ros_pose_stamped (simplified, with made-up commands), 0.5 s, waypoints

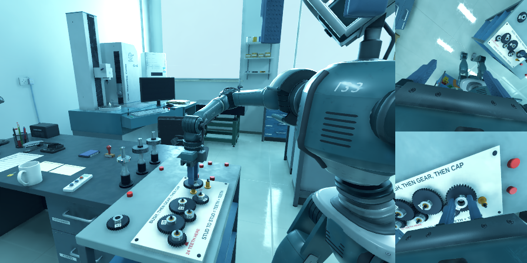R 374 -292 69, 0 1 -100, -51 -86 -1, 28. L 342 239 492, 0 0 -100, 0 -100 0, 110. Base. Camera 462 427 445, -14 -96 -26, -99 14 0
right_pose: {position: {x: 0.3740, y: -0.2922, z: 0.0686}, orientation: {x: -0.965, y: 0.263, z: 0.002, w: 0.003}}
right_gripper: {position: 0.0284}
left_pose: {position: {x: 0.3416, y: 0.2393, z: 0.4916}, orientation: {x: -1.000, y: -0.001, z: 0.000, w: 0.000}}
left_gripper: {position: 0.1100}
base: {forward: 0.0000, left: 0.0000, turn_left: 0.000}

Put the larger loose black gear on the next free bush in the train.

right_pose: {position: {x: 0.3744, y: -0.2926, z: 0.0440}, orientation: {x: -0.965, y: 0.262, z: 0.002, w: 0.004}}
right_gripper: {position: 0.0000}
left_pose: {position: {x: 0.3413, y: 0.2398, z: 0.4915}, orientation: {x: -1.000, y: -0.001, z: 0.000, w: 0.000}}
base: {forward: -0.0006, left: -0.0002, turn_left: 0.000}
